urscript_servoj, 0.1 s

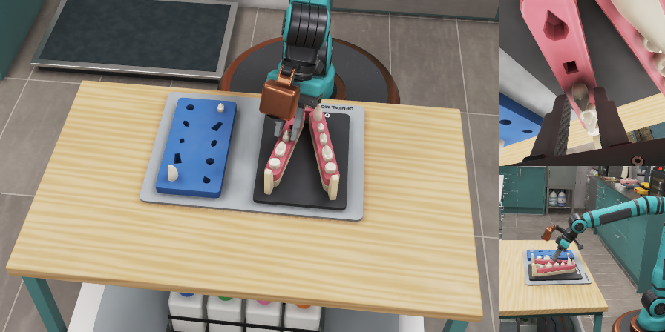R joints -11 -7 113 -8 46 19, 670 89 930, 48 -2 -88, 6 100 1, 25. Camera 1652 317 1983, -62 -20 -76, -29 96 -1
servoj([-0.1839, -0.1294, 1.9797, -0.1476, 0.8015, 0.3263])
rq_move(197)

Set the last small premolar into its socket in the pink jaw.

servoj([-0.1864, -0.1451, 1.9724, -0.1460, 0.8242, 0.3250])
